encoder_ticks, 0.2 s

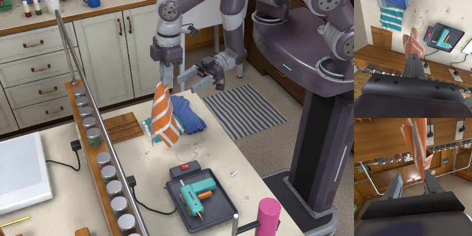R joints -19 14 90 86 1 -95 0, 437 -63 1035, 95 31 -8, -31 95 -1, 60. L joints -19 35 9 75 0 55 26, 538 24 1135, 10 -3 -99, -10 99 -4, 3. Torso joints 820. Base. Camera 823 925 1780, -25 -72 -64, -93 36 -4
1833,2202,3071,3025,2055,971,2043,60,1829,2451,2154,2896,2043,2671,2339,3,820,0,0,2048

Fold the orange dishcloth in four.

1833,2252,3079,2978,2055,959,2043,60,1829,2465,2155,2910,2043,2642,2340,4,835,0,0,2048
